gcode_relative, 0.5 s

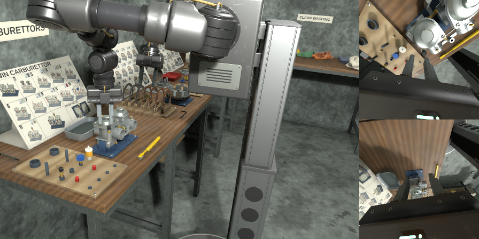R 377 -204 1049, 0 34 -94, -100 0 0, 48. L 422 115 999, 0 0 -100, -89 -46 0, 25. Base. Camera -11 989 1428, 18 -90 -40, -97 -22 6

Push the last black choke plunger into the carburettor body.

T2 G91 G1 X35.6 Y100.3 Z-22.5 A-0.1 B-0.1 C-43.9 S25.4
